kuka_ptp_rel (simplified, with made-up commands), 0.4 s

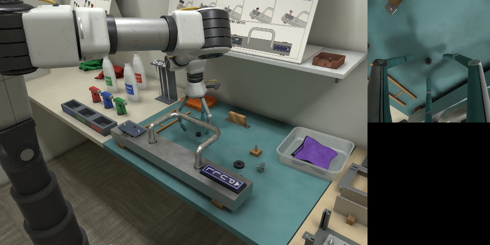R joints 83 28 -113 89 83 -64 -134, 599 -120 46, -1 0 -100, -95 -31 1, 88, tips 0 -50 199, 44 25 199, -43 26 200. Torso joints 452. Base. Camera -146 -763 672, 61 59 -52, 66 -75 -8

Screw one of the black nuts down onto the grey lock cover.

PTP_REL {A1 -0.09, A2 -0.01, A3 -0.02, A4 -0.12, A5 -0.05, A6 0.15, A7 -0.11}
GRIP(84.7)
SET_thumb({thumb_x 0.0, thumb_y 3.5, thumb_z 0.0})
SET_index({index_x -2.1, index_y -1.0, index_z 0.1})
SET_middle({middle_x 2.1, middle_y -2.0, middle_z 0.1})
